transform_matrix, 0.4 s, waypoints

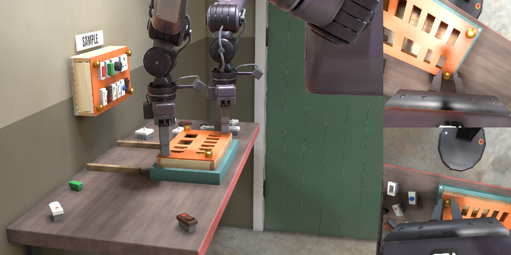R 345 -94 72, 0 0 -100, -28 96 0, 17. L 448 103 70, 0 0 -100, -38 93 0, 25. Base. Camera 98 1119 432, 26 -92 -28, -96 -26 -3
right matrix: -0.960 -0.281 -0.002 0.345 -0.281 0.960 0.002 -0.094 0.002 0.002 -1.000 0.072; gripper: 0.017
left matrix: -0.926 -0.377 -0.004 0.448 -0.377 0.926 0.000 0.103 0.003 0.001 -1.000 0.070; gripper: 0.025
base: 0.000 0.000 0.000

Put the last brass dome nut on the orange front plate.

right matrix: -0.959 -0.282 -0.005 0.345 -0.282 0.959 -0.002 -0.097 0.006 0.000 -1.000 0.069; gripper: 0.032
left matrix: -0.927 -0.376 -0.004 0.449 -0.376 0.927 -0.001 0.102 0.004 0.001 -1.000 0.069; gripper: 0.033
